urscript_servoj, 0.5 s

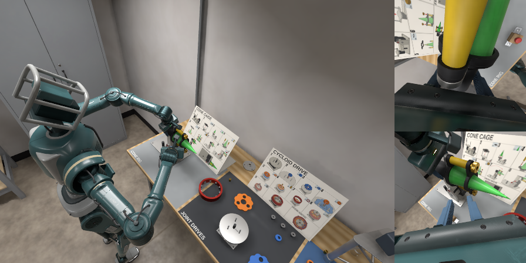R joints 101 86 -97 125 -78 38 -11, 455 -241 299, 57 58 -58, 71 -70 0, 32. L joints 106 -13 -107 54 -86 87 -24, 550 -74 255, 29 21 -93, -96 1 -29, 60. Torso joints 485. Base. Camera 34 -837 1088, 52 53 -67, 75 -66 5
servoj([1.7591, 1.5029, -1.6964, 2.1830, -1.3699, 0.6700, -0.1835]) # right
rq_move(182) # right
servoj([1.8511, -0.2305, -1.8715, 0.9397, -1.4951, 1.5148, -0.4120]) # left
rq_move(117) # left
set_torso([0.485])
set_base([0.000, 0.000, 0.0000])

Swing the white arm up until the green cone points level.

servoj([1.7595, 1.5038, -1.6960, 2.1826, -1.3677, 0.6707, -0.1855]) # right
servoj([1.8490, -0.2363, -1.8673, 0.9395, -1.4940, 1.5063, -0.4120]) # left
rq_move(84) # left
set_base([0.000, 0.000, 0.0001])
